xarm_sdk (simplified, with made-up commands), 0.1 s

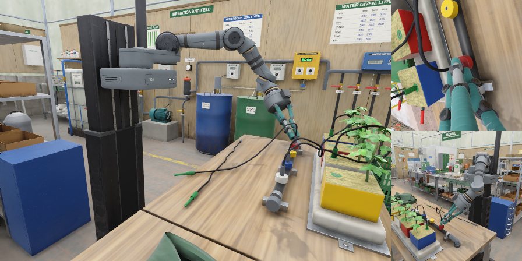R 673 225 93, 53 -44 -73, -84 -40 -37, 14. Base. Camera 724 -691 320, -46 85 -25, 87 49 2
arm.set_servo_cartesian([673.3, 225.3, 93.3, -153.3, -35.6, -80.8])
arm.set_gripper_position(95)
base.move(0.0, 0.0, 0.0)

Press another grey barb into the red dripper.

arm.set_servo_cartesian([672.4, 225.2, 80.6, -154.7, -34.8, -79.9])
arm.set_gripper_position(1)
